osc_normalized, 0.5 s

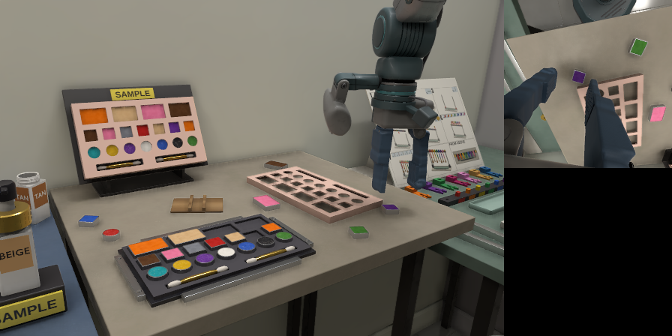R 302 -369 54, 0 0 -100, 78 63 0, 51. Base. Camera 132 315 291, 51 -80 -31, -84 -55 2

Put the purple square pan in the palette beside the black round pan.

[-0.058, 0.011, -0.066, 0.332, -0.089, 0.047, 0.37, 0.000, 0.000, 0.000]
